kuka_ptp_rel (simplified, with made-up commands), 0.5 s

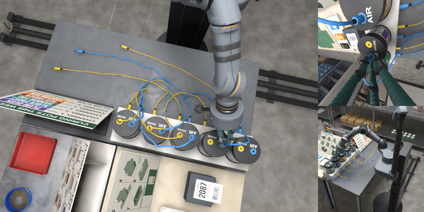R joints 38 -66 40 90 3 22 -108, 678 182 230, 44 29 -85, -71 -47 -52, 18. Torso joints 830. Base. Camera 769 -69 1058, -20 -1 -98, -19 98 3

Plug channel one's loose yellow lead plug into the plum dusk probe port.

PTP_REL {A1 0.53, A2 -0.53, A3 -2.99, A4 1.53, A5 -0.97, A6 1.71, A7 0.15}
GRIP(29.8)
